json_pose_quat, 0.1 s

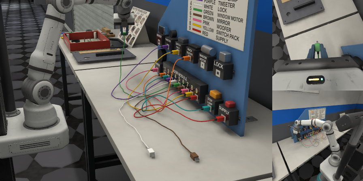R 563 340 247, 14 50 -85, 96 -26 0, 17. Base. Camera 36 -1516 604, 29 90 -34, 95 -31 -1
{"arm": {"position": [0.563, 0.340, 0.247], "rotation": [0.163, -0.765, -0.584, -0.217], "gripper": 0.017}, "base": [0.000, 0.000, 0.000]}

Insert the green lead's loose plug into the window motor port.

{"arm": {"position": [0.569, 0.286, 0.258], "rotation": [0.151, -0.797, -0.540, -0.226], "gripper": 0.000}}
